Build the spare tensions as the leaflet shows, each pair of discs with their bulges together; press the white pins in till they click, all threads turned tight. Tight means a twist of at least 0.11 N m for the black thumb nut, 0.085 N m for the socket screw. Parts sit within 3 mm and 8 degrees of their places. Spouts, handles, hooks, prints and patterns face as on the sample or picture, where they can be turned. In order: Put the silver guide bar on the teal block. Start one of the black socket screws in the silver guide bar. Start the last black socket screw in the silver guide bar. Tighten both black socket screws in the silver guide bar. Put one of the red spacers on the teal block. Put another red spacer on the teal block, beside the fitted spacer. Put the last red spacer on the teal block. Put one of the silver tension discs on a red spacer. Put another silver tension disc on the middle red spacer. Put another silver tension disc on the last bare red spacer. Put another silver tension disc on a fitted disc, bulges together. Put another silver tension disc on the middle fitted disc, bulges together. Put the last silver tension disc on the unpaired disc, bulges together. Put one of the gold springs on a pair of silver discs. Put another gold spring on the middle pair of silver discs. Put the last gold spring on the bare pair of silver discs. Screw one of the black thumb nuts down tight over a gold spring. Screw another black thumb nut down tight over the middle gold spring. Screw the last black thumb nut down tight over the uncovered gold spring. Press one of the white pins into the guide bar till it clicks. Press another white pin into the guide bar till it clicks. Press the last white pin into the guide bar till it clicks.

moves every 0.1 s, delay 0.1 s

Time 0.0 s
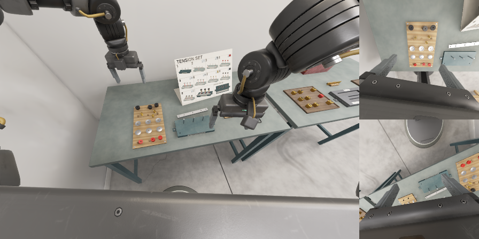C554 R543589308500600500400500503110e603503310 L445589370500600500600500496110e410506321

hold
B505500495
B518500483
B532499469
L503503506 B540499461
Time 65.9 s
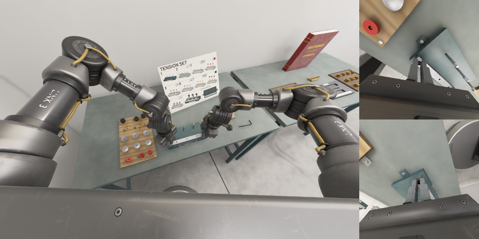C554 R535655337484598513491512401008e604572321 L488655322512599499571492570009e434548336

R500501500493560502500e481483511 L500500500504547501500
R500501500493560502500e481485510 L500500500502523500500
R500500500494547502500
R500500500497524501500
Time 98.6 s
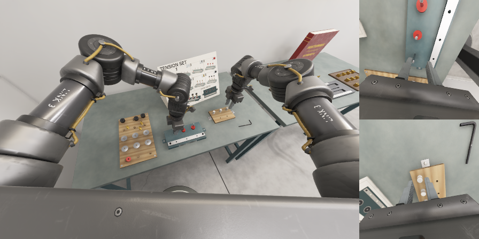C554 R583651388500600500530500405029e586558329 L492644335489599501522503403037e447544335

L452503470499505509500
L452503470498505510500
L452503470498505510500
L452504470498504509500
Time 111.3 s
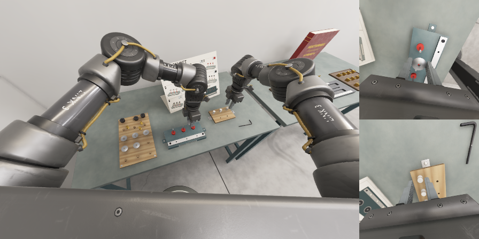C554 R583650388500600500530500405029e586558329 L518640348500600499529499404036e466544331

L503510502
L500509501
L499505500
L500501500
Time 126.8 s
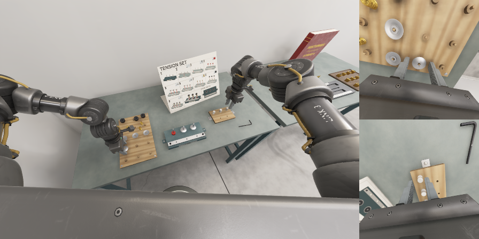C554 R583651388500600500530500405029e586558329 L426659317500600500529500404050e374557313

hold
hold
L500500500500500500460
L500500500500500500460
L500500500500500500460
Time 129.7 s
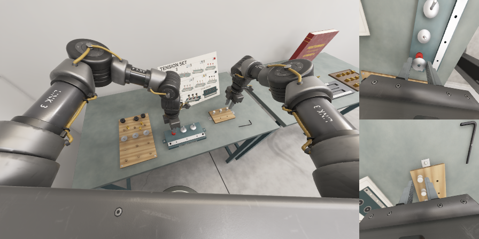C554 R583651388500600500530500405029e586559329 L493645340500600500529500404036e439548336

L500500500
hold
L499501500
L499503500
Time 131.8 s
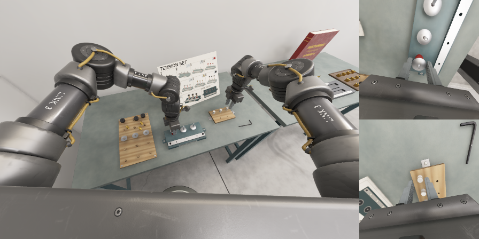C554 R583651388500600500530500405029e586558329 L492650340500600500529500404036e439550336

L500517500
L500513500
L500508500
hold
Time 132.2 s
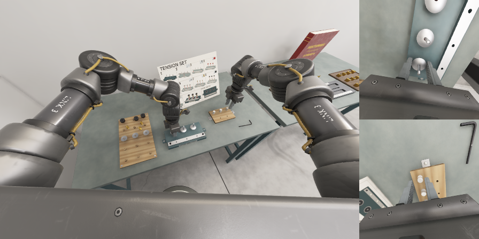C554 R583651388500600500530500405029e586558329 L492657340500600500529500404036e440555336

hold
L500500500500500500514
hold
hold
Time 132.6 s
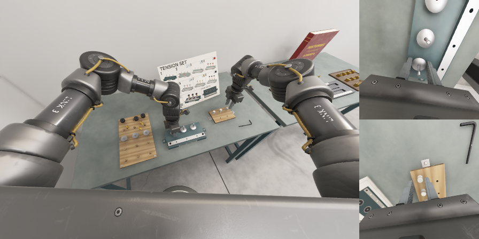C554 R583651388500600500530500405029e586558329 L492657340500600500529500404037e440556336

hold
L499498499
L497489500
L492480500
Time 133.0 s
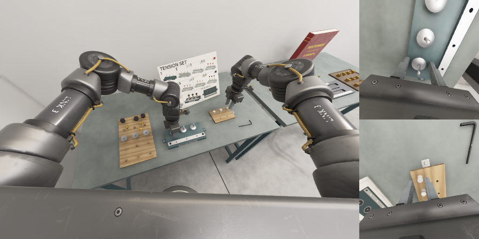C554 R583651388500600500530500405029e586558329 L492656340500600500529500404050e440556336

L478479501
L463484501
L454490503e457486497
L452495503
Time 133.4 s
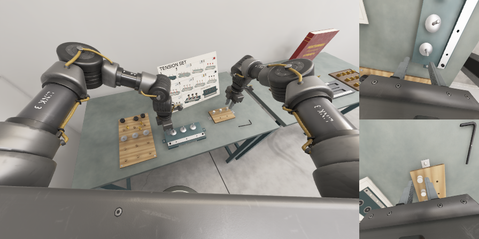C554 R583651388500600500530500405029e585558329 L481648341500600500529500404050e430550336

L452496503
L453497502
L454499502
L458504502
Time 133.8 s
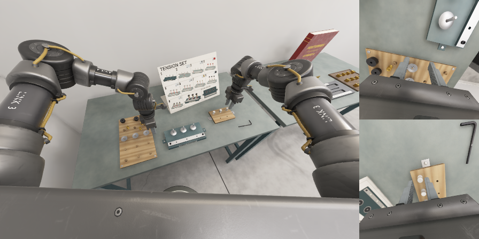C554 R583652388500600500530500405029e585559329 L461647342500600500529500404050e411547333

L472512502e481504493
L488517501
L498512500
L501504500
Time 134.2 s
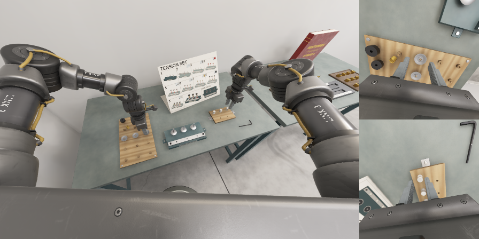C554 R583651388500600500530500405029e586558329 L452652342500600500529500404050e402548330

hold
hold
hold
hold
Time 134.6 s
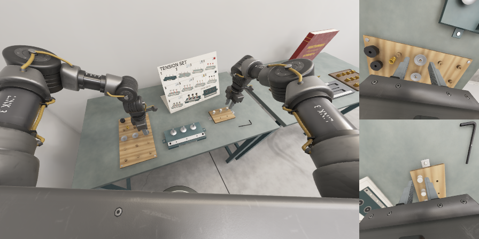C554 R583651388500600500530500405029e586558329 L451652343500600500529500404050e402549330

L500508498
L500514496
L499515496
L499512498
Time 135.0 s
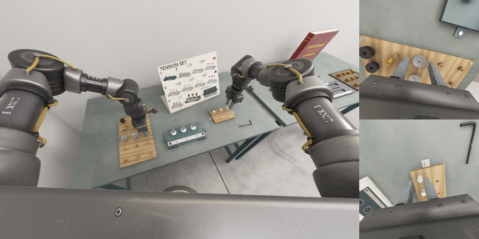C554 R583651388500600500530500405029e586558329 L451656341500600500529500404050e402552330

hold
hold
hold
L500500500
L500500500500500500460
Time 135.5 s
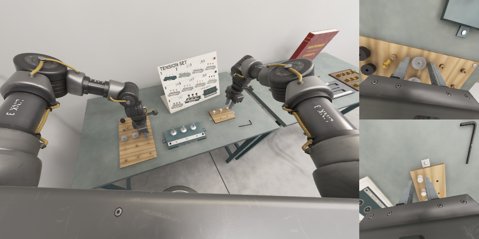C554 R583651388500600500530500405029e586558329 L451658341500600500529500404050e402554330

L500500500500500500460
L500500500500500500460
L500500500500500500463
L501498500
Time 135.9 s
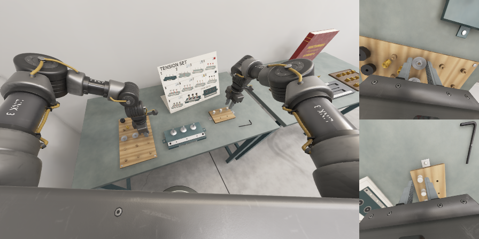C554 R583651388500600500530500405029e586558329 L451659341500600500529500404036e402554330

L503486500
L509474501
L525472502
L541477504e536485511
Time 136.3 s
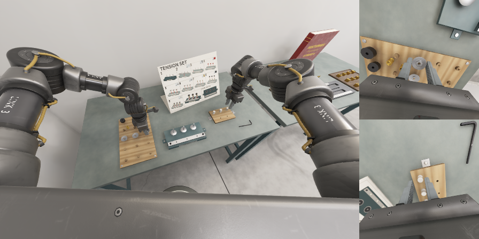C554 R583651388500600500530500405029e586558329 L454652342500600500529500404036e403550330

L552484506e547488513
L555489507
L555492506
L554493505
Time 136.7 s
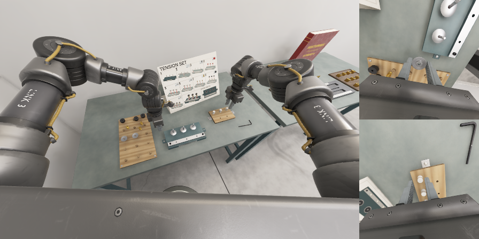C554 R583651388500600500530500405029e585558329 L475646344500600500529500404036e420546335

L555493506
L556493506
L556493506e556497495
L554493506
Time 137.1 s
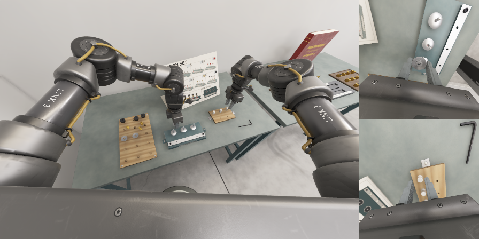C554 R583651388500600500530500405029e586558329 L499643346500600499529499404036e442547336

L552493506
L547494505
L530501503
L515507502
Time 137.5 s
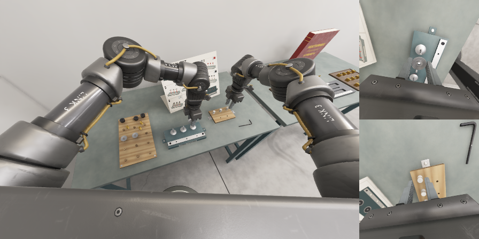C554 R583650388500600500530500405029e586558329 L519639348500600500529500404036e464546332

L504510501
L500509501
L499506500
hold
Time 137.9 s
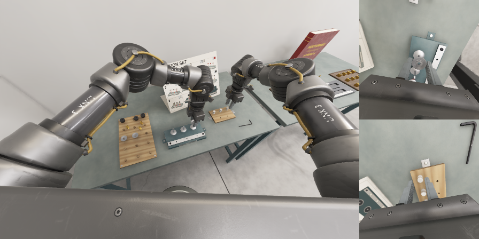C554 R583650388500600500530500405029e586558329 L522643349500600500529500404036e469549330

hold
L500500500
L500502500
L500504500
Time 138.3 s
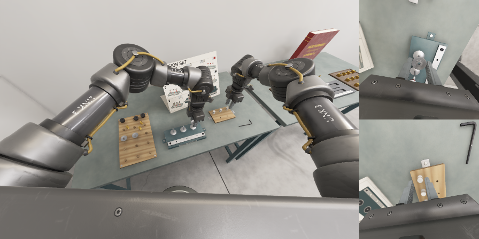C554 R583650388500600500530500405029e586558329 L522644349500600500529500404036e469549330

L500506500
L500508500
L500509500
L500507499
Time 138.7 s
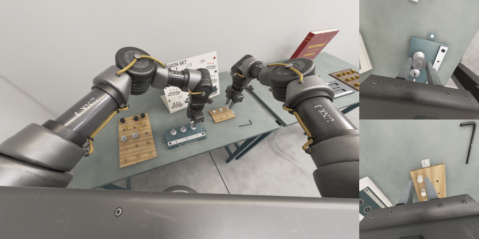C554 R583650388500600500530500405029e586558329 L522647349500600500529500404036e469551330

hold
hold
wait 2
L500506500
L500513500
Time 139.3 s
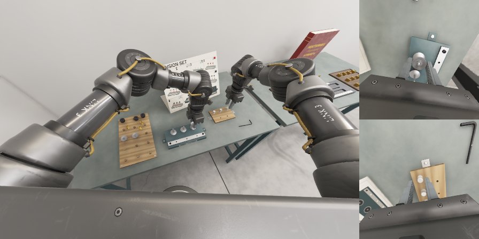C554 R583650388500600500530500405029e586558329 L522648349500600500529500404036e469552330

L500514500
L500511500
L500506500
hold
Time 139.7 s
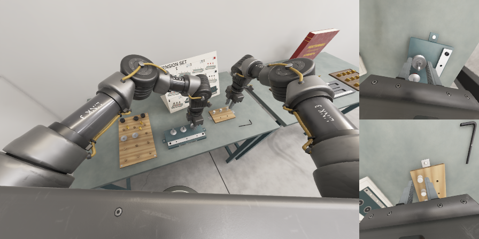C554 R583650388500600500530500405029e586558329 L522653349500600500529500404036e470556330

hold
L499500499500500500514
hold
hold
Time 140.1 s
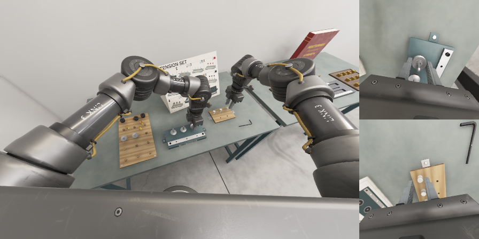C554 R583650388500600500530500405029e586558329 L521654349500600500529500404037e470556330

hold
L500497500
L498485500e497486502
L492473499
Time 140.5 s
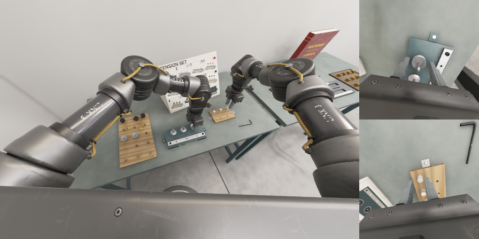C554 R583650388500600500530500405029e586558329 L521653349500600500529500404050e470556330

L476472497
L459478494
L448489493
L444499493e448492508
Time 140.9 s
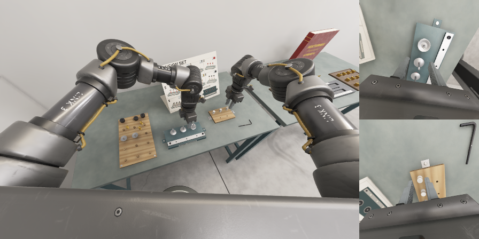C554 R583650388500600500530500405029e586558329 L509642347500600500529500404050e458547334

L443504492
L444503492
L444504491
L444504492
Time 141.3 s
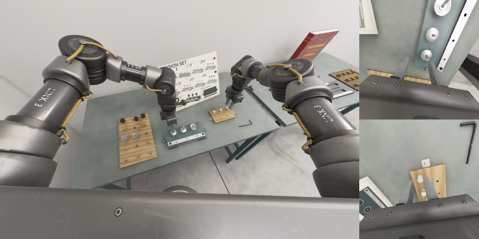C554 R583651388500600500530500405029e586558329 L486644344500600500529500404050e435546336

L443504492
L443504492500500501500e451496490
L443504492
L444504493
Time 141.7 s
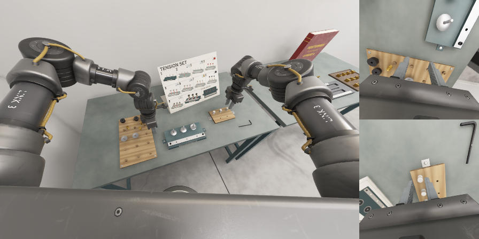C554 R583652388500600500530500405029e586559329 L462646341500600501529501404050e413546333

L444504492
L447505493
L461511494
L479517497
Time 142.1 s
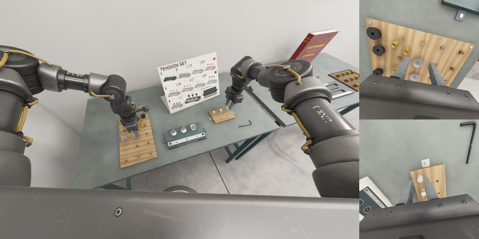C554 R583652388500600500530500405029e586559329 L440649338500600500529500404050e392547325

L492513499e497507498
Le500500500
hold
hold
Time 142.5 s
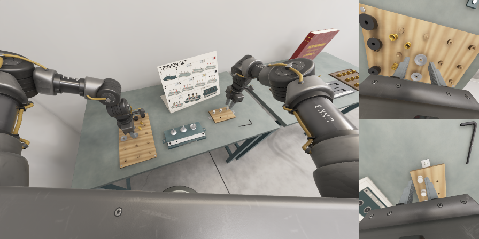C554 R583650388500600500530500405029e586558329 L436652338500600500529500404050e387548323

hold
hold
L501508498
L501515496
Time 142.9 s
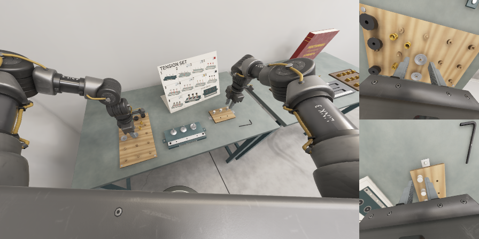C554 R583650388500600500530500405029e586558329 L436652338500600500529500404050e388548323

L500516496
L500512498
L500506499
L500502500
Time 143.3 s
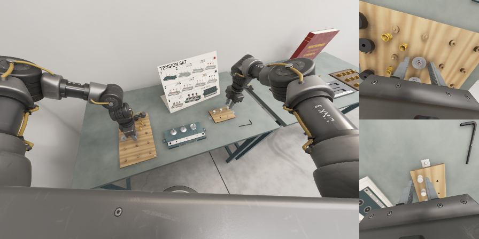C554 R583650388500600500530500405029e586558329 L436658336499600500529500404050e388552323

hold
hold
L500500500500500499460
L500500500500500499460
L500500499500500500460
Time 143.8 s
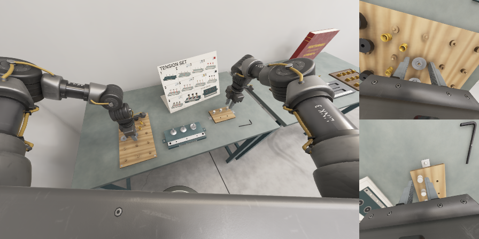C554 R583650388500600500530500405029e586558329 L436658336500600500529500404047e388553323

L500499500500500500461
L501497500
L503486501
L509475501
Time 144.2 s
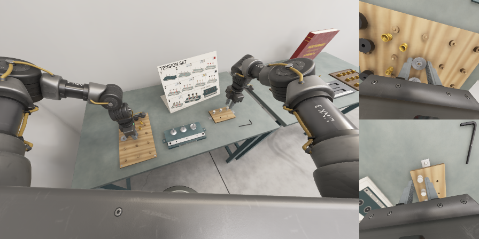C554 R583650388500600500530500405029e586558329 L436657336500600500529500404036e388553323

L525472502e519479510
L542476504e536481518
L552483506
L556489507
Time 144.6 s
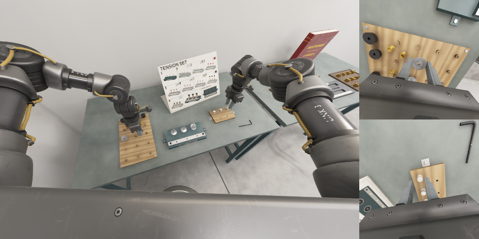C554 R583651388500600500530500405029e586558329 L449647338500600500529500404036e395546327

L556493506
L555493506
L554493506e553498510
L556492506e554496507
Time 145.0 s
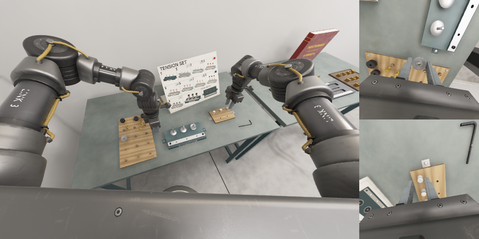C554 R583651388500600500530500405029e586558329 L472644341500600500529500404036e416545334

L555492506e551496504
L555492506
L552493506
L547495505
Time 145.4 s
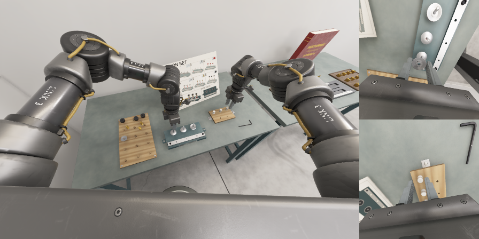C554 R583651388500600500530500405029e586558329 L495640343500600500529500404036e438544336

L532500504
L516507502
L504510501
L500509500
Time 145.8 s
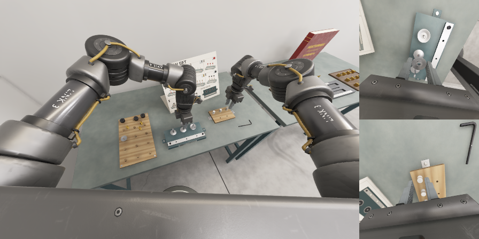C554 R583651388500600500530500405029e585558329 L507642344500600500529500404036e452545335

L499505500
hold
hold
L500502500
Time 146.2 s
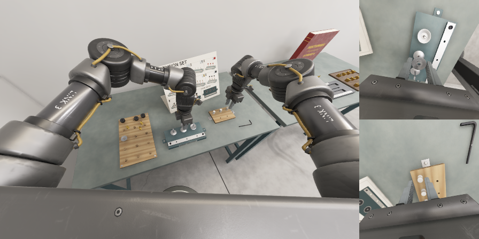C554 R583651388500600500530500405029e586558329 L507643344500600500529500404036e453547335

L499505500
L499506500
L500507499
L500508499
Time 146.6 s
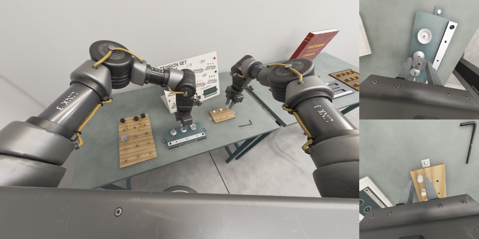C554 R583651388500600500530500405029e586558329 L507645344500600500529500404036e453548335

L500509500
L500506500
hold
hold
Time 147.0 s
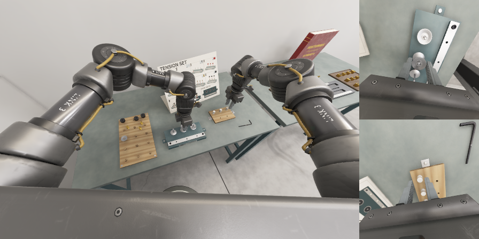C554 R583651388500600500530500405029e586558330 L507648345500600501529500404036e453550335

hold
L499503501
L499503502
hold
L500503500
hold
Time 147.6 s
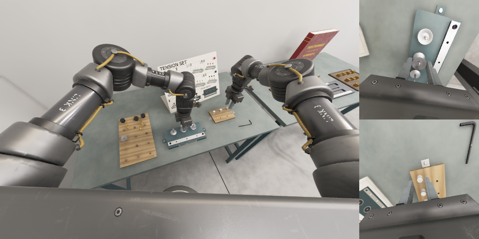C554 R583651388500600500530500405029e586558329 L507648345500600500529500404036e453551335

hold
hold
hold
L500507500
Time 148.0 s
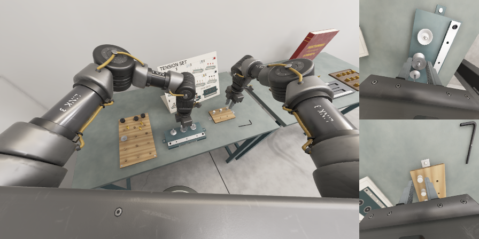C554 R583651388500600500530500405029e586558329 L507648345500600500529500404036e453551335

L500513500e504506500
L500514500
L500510500
L500506499
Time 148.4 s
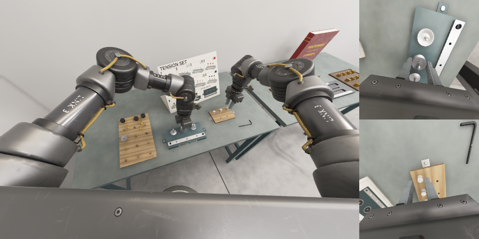C554 R583651388500600500530500405029e586558329 L507652345500600500529500404036e454553334

hold
hold
L500500500
L500500500500500500514
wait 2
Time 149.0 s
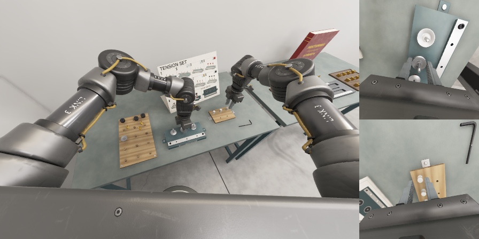C554 R583651388500600500530500405029e586558329 L507654345500600500529500404036e455554334

hold
hold
hold
L498499500
L491492499
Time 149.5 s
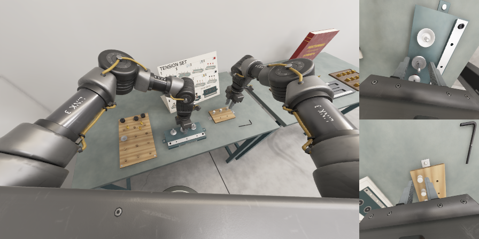C554 R583651388500600500530500405029e586558329 L507654344500600500529500404050e455554334

L481486497
L465489495
L452495493
L446498492499500500500e449492502
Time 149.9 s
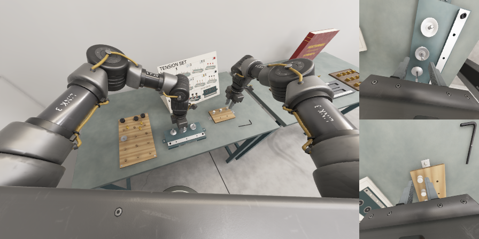C554 R583651388500600500530500405029e585558329 L499650344500600501529500404050e446551336

L446498492
L446498492
L447499492
L446499492
